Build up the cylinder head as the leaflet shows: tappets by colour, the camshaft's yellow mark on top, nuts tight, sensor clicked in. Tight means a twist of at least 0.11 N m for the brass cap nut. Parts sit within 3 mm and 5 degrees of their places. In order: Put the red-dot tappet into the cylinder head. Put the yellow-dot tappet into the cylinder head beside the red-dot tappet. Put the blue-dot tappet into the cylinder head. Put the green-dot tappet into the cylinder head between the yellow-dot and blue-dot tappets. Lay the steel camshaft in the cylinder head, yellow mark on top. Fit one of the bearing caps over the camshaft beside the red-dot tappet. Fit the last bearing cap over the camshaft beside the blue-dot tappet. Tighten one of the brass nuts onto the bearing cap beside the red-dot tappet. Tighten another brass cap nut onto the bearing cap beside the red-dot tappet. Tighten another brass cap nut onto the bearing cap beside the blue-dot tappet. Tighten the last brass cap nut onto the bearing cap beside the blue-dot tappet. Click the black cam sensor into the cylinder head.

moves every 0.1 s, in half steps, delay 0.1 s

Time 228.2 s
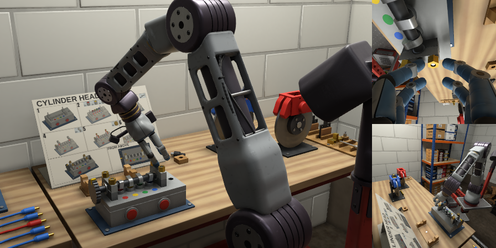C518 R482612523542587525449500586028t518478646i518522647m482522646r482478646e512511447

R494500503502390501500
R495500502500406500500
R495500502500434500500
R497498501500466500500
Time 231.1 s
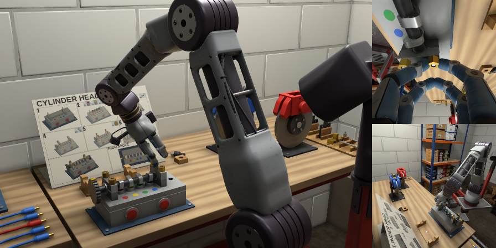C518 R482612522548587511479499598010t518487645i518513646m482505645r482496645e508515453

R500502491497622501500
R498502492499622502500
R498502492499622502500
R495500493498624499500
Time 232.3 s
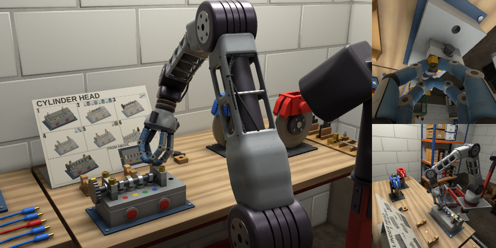C518 R476613517467587465572500431010t517486646i518512645m482505645r482496645e526513459

R498500503500548500500
Rt503532480i500458471
hold
hold
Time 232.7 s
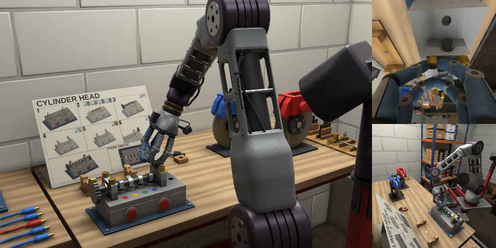C518 R476613518458587475550500413010t516486646i518512645m482505645r482496645e528511455

Rt501518491i500476488m500476486r500525485
Rt499500500i500499500m500499500r500501500
Rt499500500i500500501m500501500r500499500
Rt500499500i500499500
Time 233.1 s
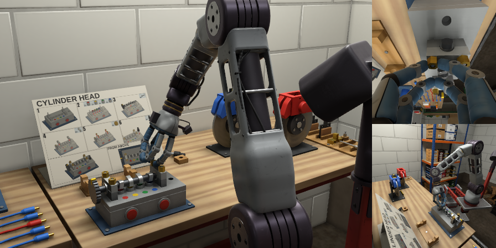C518 R476613518458587476550500413014t516484646i518514645m482507646r482494647e528511455

Ri500500499r500500499
Rt501499499m500500499
Rt501496500i500504500m500504500r500496500
Rt502491500i500509501m500511500r500489500
Rt502493501i500511502m500513501r500486501
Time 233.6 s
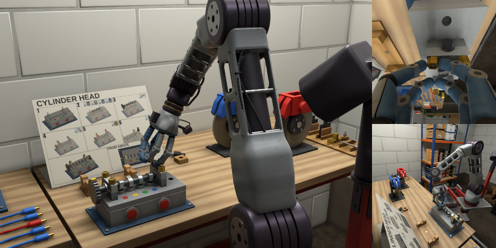C518 R476613518458587476549500413023t517478646i518517645m482512646r482490646e528511455

R500500500t501497500i500511502
Rt501501500i500510502
Rt500502500i500508502r500497500
R502492505t500503500
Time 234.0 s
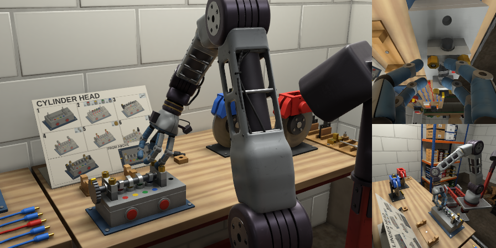C518 R476613519458587476549500413032t518476646i518524646m482521646r482479647e528511455

R505476516t500502500m500501500
R512468548504496497500t500496500i500508500m500506500r500495500
R521474585507490492500t500492500i500505499m500509500r500491500
R526486613508484486500t500489500i500506499m500511500r500489500
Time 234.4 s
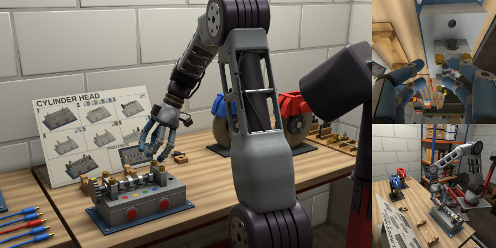C518 R478608528461589477552501415043t518474646i518533647m482526646r482474647e528513459

R529490626512478482500t500489500i500507500m500511500r500488500
R528494627516474479500t500489500i500509500m500511500r500489500
R528494627519472478500i500506500m500508500r500492500
R527496625520472477500i500503500m500505500
